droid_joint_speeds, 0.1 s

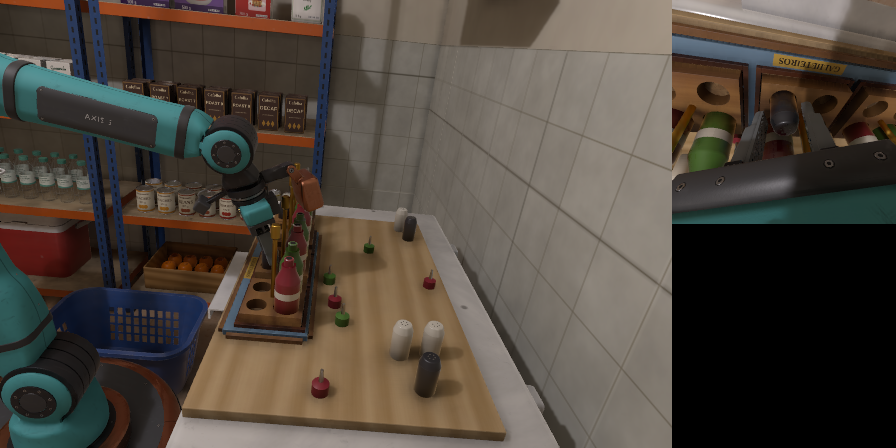R joints -7 -23 124 7 61 -20, 482 76 85, 30 14 -94, -42 91 0, 41. Camera 603 -657 472, 0 92 -39, 99 4 9

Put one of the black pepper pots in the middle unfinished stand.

[-0.01, 0.00, -0.01, 0.00, 0.02, 0.01, 0.62]
